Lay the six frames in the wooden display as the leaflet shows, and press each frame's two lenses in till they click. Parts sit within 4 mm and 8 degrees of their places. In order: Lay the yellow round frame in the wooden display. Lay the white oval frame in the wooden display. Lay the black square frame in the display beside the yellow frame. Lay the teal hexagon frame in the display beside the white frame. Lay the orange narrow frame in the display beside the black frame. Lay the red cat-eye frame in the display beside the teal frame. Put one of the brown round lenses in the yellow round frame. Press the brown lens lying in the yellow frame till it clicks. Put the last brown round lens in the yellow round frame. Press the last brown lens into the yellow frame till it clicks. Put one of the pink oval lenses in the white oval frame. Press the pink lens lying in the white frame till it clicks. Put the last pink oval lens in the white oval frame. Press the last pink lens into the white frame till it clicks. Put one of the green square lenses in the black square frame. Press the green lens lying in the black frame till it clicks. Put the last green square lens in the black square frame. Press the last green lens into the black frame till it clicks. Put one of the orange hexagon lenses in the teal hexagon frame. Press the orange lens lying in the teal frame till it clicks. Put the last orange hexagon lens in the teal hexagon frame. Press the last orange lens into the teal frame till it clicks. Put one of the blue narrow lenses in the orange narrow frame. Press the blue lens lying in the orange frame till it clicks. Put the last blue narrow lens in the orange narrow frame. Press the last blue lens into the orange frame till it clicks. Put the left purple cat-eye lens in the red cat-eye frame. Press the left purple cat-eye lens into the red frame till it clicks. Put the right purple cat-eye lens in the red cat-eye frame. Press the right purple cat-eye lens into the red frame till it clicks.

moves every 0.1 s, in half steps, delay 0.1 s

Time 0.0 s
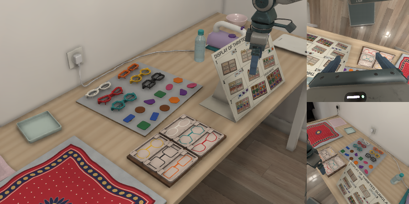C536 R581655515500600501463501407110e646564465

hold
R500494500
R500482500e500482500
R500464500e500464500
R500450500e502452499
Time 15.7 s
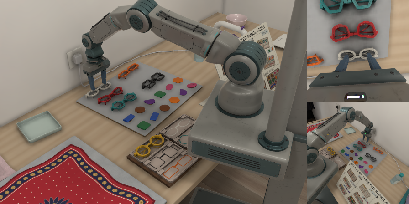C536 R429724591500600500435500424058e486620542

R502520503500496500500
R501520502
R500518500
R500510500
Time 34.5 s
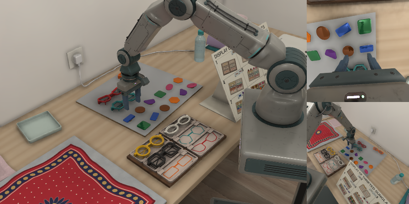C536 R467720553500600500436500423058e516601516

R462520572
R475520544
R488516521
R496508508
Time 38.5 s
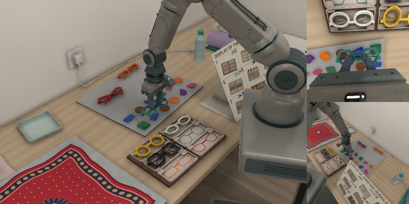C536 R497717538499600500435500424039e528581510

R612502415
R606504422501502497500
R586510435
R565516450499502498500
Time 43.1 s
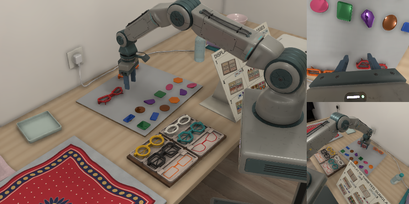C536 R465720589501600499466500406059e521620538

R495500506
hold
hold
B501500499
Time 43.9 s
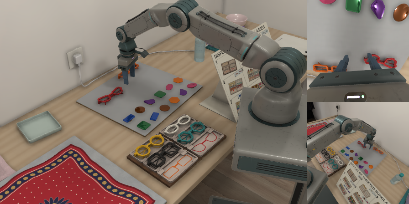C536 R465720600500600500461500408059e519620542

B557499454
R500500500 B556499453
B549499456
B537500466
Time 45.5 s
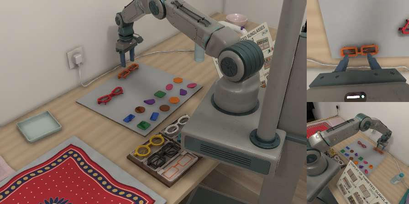C536 R461720635500600500445500417059e504620570

R503508493500498500500
R503516491
R504522492
R502528496
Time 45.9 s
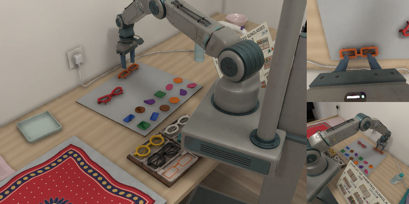C536 R462723634500600500445500416059e504621570

R501530497
R500526500
R500518500
R500510500
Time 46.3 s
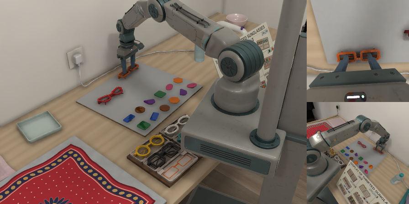C536 R462729633500600500445500416059e503624571

R500504500
hold
R500500500500498500460
R500500500500498500460
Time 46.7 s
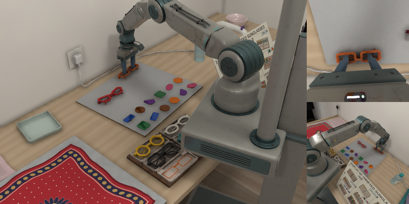C536 R462729633500600500446500416059e503625571

R500500500500500500460
R500498500500500500472
hold
hold
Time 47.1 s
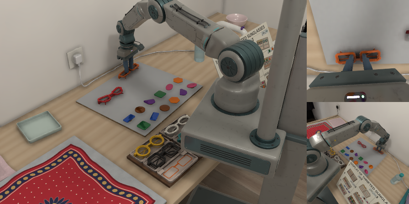C536 R461729633500600500446500416027e503625571

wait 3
R501482497
R503464491500502500500
R507444471500504500500
R515444444500506500500
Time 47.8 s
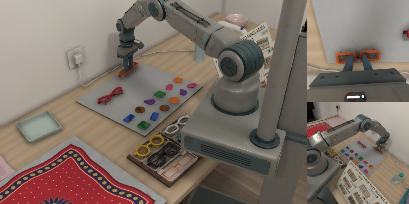C536 R462724632500600500445500416027e503617569

R519458409500506500500
R527482381499508498500
R529496366499510498500
R532500363499512498500
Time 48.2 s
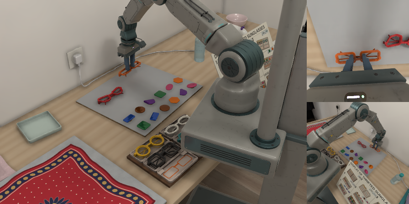C536 R466718612500600500441500419027e503597558

R532500361499512498500
R534500360499512498500
R532498361500512500500
R532498361500512500500
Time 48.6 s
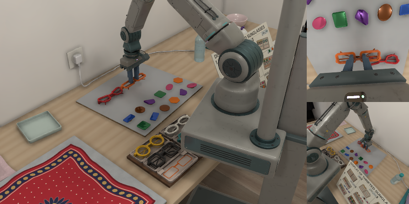C536 R471718587500600500435500424027e502587547

R532500361499512498500
R532500361499512498500
R531500362499510498500
R532498363500510500500
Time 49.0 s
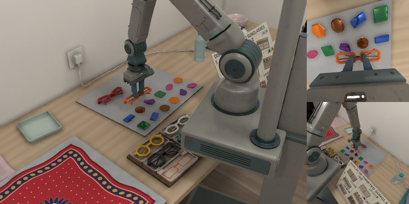C536 R477718555500600500428500430027e501577529

R531500362500512500500
R532500361500512500500
R531500362499512498500
R531500366499510498500
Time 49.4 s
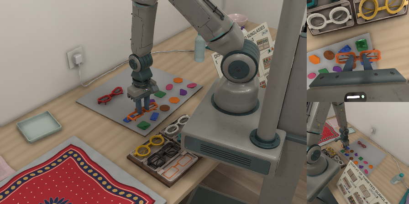C536 R483718526500600501423500436027e499573513

R528500379500510500500
R524498398500508500500
R516498425498506501500
R511500453498504501500
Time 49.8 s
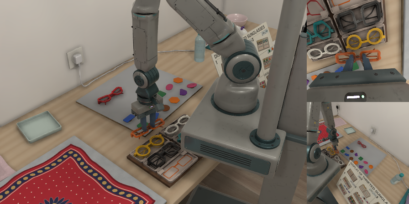C536 R488718503500600501419500442027e499572499

R507500478
hold
hold
R498500501
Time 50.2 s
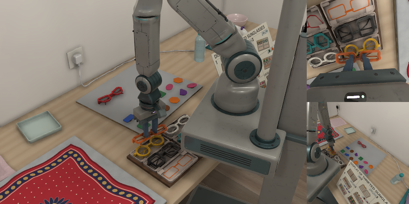C536 R489718498500600500418500443027e499572498

hold
hold
B496500505
B484500519
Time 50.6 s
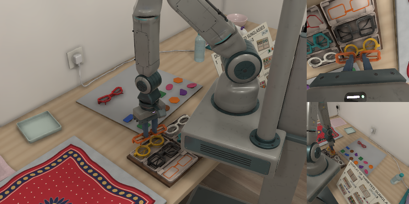C536 R489718498500600500418500443027e500572497

R502500499 B467499539
B453498556
R505498497 B448497562
B453497556
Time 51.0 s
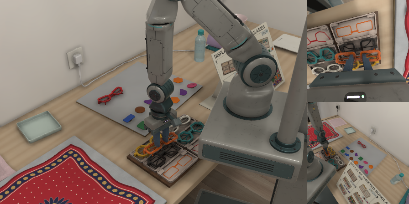C536 R505718480499600500426500432027e515572481

R498500501 B465498541
B482499520
hold
R496502505
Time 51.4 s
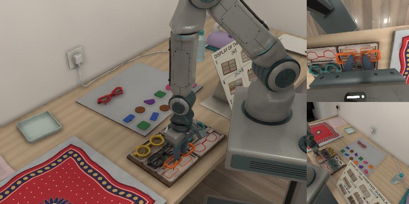C536 R514718470499600500432500427027e525572471

hold
hold
hold
hold
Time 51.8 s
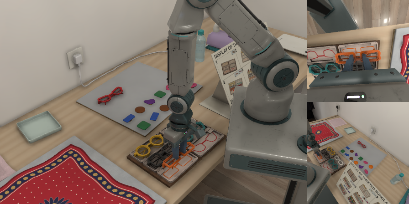C536 R514718471499600500432500427027e524572472

R500504500
R498510501
R497520499500498500500
R497528499
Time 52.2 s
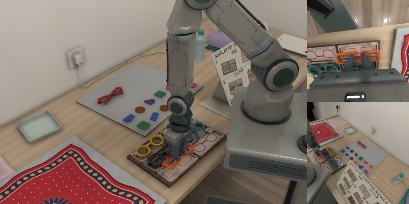C536 R514720471500600500432500427027e522574473

R500534500
R500536500
R500530500
R500522500
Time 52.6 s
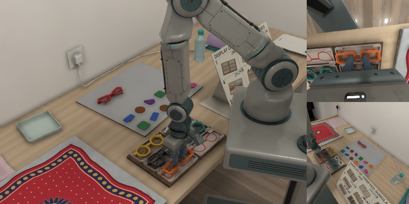C536 R513727471500600500433500426027e515580475

R500512500
R498506501500500500531
hold
R501500502
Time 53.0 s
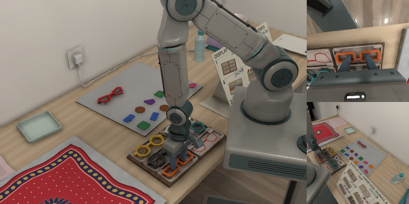C536 R513729471500600500433500426057e513582476

hold
hold
hold
R500482500
R498464504
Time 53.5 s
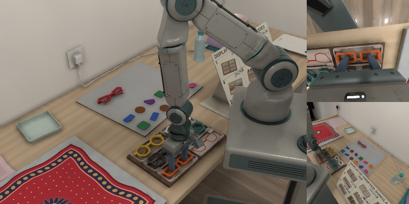C536 R513728471500600500433500426058e514581476

R489452515
R478454532
R457470561
R441488587
